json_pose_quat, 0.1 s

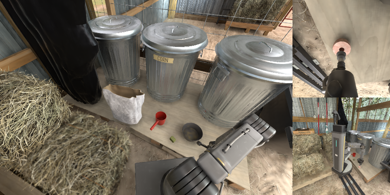R 260 -332 48, 0 0 -100, 84 -54 0, 0. Base. Head -6 48. Camera 18 144 1037, 66 -7 -74, -10 -99 0
{"arm": {"position": [0.260, -0.332, 0.048], "rotation": [0.001, -0.879, -0.477, 0.000], "gripper": 0.000}, "base": [0.000, 0.000, 0.000], "head": [-0.101, 0.840]}

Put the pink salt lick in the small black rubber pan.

{"arm": {"position": [0.260, -0.331, 0.032], "rotation": [0.000, -0.879, -0.477, 0.000]}}
